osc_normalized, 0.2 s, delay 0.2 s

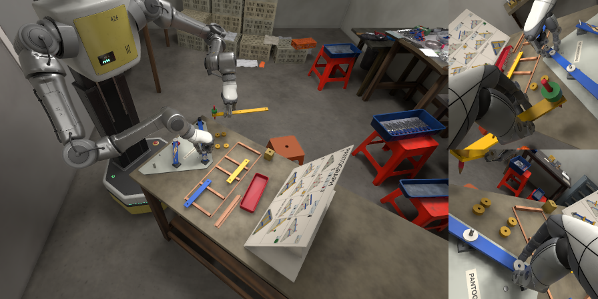R 583 9 44, 0 0 -100, 71 70 -1, 7, tips 16 33 134, 17 66 136, 7 47 72, -11 45 64. L 549 224 108, 0 0 -100, -70 71 0, 16, tips 16 -33 134, 25 -65 135, 7 -65 135, -11 -47 61. Base. Camera 1032 -496 822, -37 55 -75, 81 58 3

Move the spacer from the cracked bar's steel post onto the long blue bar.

[0.000, 0.000, 0.000, 0.000, 0.000, 0.000, 0.80, -0.002, -0.009, 0.000, 0.000, 0.015, 0.001, 0.000, 0.000, 0.000, 0.000, 0.000, 0.000, 0.000, 0.000, 0.000, 0.000, 0.000, 0.000, 0.97, 0.000, 0.000, 0.000, 0.000, 0.000, 0.000, 0.000, 0.000, 0.000, 0.000, 0.000, 0.000, 0.000, 0.000, 0.000]
